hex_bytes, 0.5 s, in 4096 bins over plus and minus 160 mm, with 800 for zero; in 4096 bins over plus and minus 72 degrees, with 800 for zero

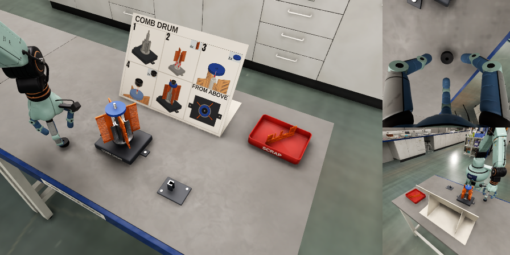R -399 644 576, 0 100 0, -59 0 -81, 66, tips 0 -41 146, 36 21 147, -35 20 146. Base. Camera 704, 1 73 68, 100 -1 0

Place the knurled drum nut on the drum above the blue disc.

81E80D93A8008008009CB80085F8007A77C67FB85C7CC7FB800800800
